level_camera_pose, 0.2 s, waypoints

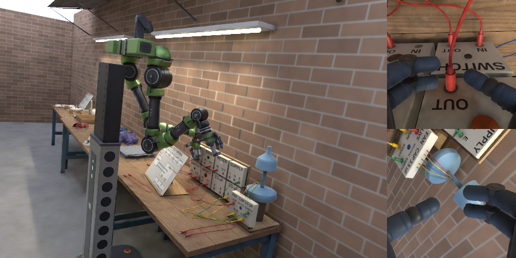R 198 389 1515, 64 66 40, 4 -55 83, 25, tips 0 -21 130, 12 20 131, -12 20 131. L 91 615 2074, 10 99 5, -44 0 90, 25, tips 0 22 129, 12 -20 131, -12 -20 131. Base. Camera 808, 2 19 98, 99 -13 0
R550597629564566540504445583025t500500500i500500500m500500500 L523654769510599505456500590025t500500500i500500500m500500500 B500500500

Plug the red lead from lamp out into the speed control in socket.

R549597629564566540504445583024t500499500 L522649768520598506456504590025t500501501m500500501
